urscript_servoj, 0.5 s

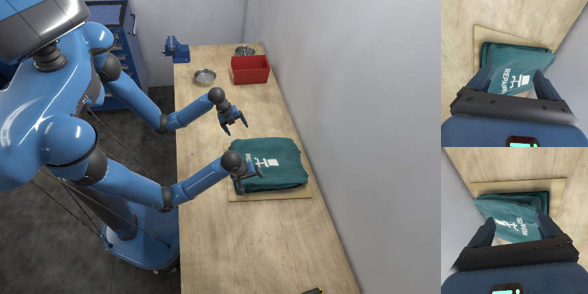R joints -6 21 111 5 -105 -81, 605 -139 1063, 45 14 -88, -89 4 -44, 85. L joints -7 20 112 4 -104 -78, 599 137 1063, 46 -12 -88, 89 8 45, 84. Torso joints 737. Base. Camera 383 -621 1991, 10 57 -81, 99 -14 3
servoj([-0.1077, 0.3730, 1.9306, 0.0897, -1.8247, -1.4104]) # right
rq_move(25) # right
servoj([-0.1225, 0.3555, 1.9567, 0.0671, -1.8236, -1.3637]) # left
rq_move(26) # left
set_torso([0.737])
set_base([0.000, 0.000, 0.0000])

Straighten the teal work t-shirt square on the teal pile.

servoj([-0.0536, 0.3839, 1.8992, 0.1960, -1.8464, -1.2173]) # right
rq_move(38) # right
servoj([-0.1337, 0.3757, 1.9240, 0.0504, -1.8481, -1.3726]) # left
rq_move(59) # left
